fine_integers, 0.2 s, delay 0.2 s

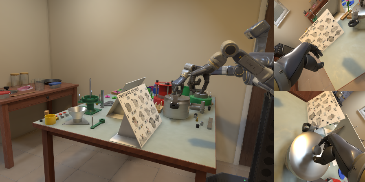R 533 12 173, 5 -1 -100, 58 81 2, 31, tips 16 15 124, 16 78 126, 6 45 70, -10 42 61, -22 40 56. L 379 493 313, 0 0 -100, -98 21 0, 21, tips 15 -29 124, 24 -65 125, 6 -65 126, -10 -40 66, -22 -39 60. Base. Camera 368 1457 493, 32 -92 -21, -94 -33 4
53296,1201,17331,9493,29405,18,3110,1598,1533,12446,1600,7834,12582,635,4452,7010,-1039,4185,6055,-2188,3979,5573,37899,49346,31276,-19761,24382,-18,2066,1481,-2910,12424,2403,-6477,12545,580,-6477,12555,-980,-3980,6575,-2150,-3861,5971,0,0,0

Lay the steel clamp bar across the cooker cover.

53269,1175,17508,9493,29404,18,2912,1530,1726,12399,1520,7572,12532,636,4398,7298,-993,4017,6502,-2171,3974,5842,37920,49341,31276,-19762,24382,-18,2113,1471,-2918,12426,2401,-6482,12543,582,-6471,12558,-986,-4030,6549,-2106,-3909,5937,-1,-1,1
